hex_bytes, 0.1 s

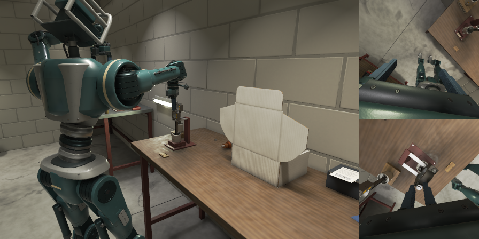R -41 275 1351, 0 100 0, -13 0 -99, 21. L -448 28 1321, 0 100 0, 88 0 -47, 110. Base. Camera 516, 0 25 97, 100 2 0

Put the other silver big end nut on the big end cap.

8057FC7B78078037E9CEB800800800800800800000800800800
